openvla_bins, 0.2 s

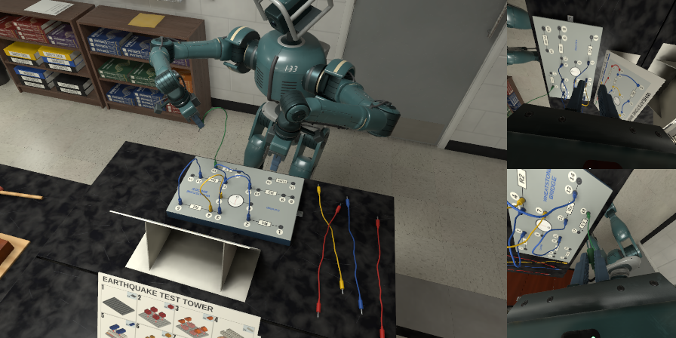R -192 -165 1232, 36 50 79, -44 -66 61, 12. L 65 -18 988, -16 64 75, -35 68 -65, 26. Base. Camera 1883, 2 -68 -73

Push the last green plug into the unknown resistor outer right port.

101 127 136 132 176 150 0 128 128 128 128 128 128 59 128 128 128
